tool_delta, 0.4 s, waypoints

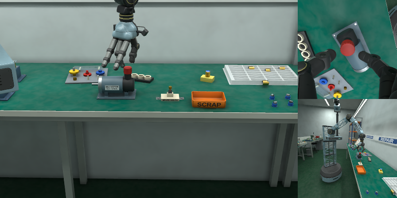R -98 517 1555, -1 100 0, -53 0 -85, 48, tips 0 -37 176, 30 122 159, 0 35 178, -30 122 159. Base. Camera 681, 0 41 91, 100 1 0

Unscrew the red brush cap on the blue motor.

R504501524500500500482t500510500i500503498m500489500r500502498 B500500500
